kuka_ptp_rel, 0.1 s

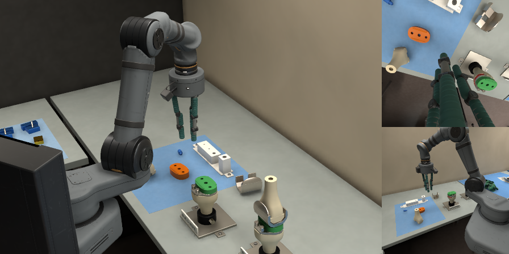R joints 31 -35 18 101 -20 73 -50, 532 -55 186, -2 0 -100, 55 -84 -1, 30. Torso joints 742. Base. Camera -870 -928 1081, 75 46 -47, 50 -86 -5

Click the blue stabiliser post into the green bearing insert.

PTP_REL {A1 -1.84, A2 0.52, A3 2.89, A4 -3.98, A5 -0.59, A6 1.37, A7 -3.11}
